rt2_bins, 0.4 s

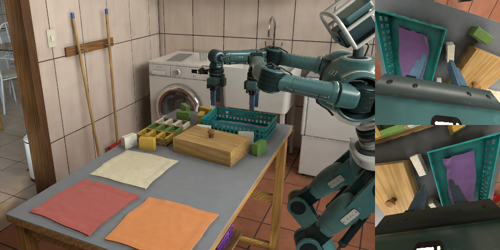R 598 -101 163, 0 -1 -100, -25 -97 1, 51. L 420 -55 162, 0 -1 -100, 24 97 -1, 50. Base. Camera 358 1608 693, 20 -91 -35, -98 -21 -1

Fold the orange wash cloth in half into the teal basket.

0 128 128 128 128 128 128 137 128 128 128 128 128 128 138 134 159 128
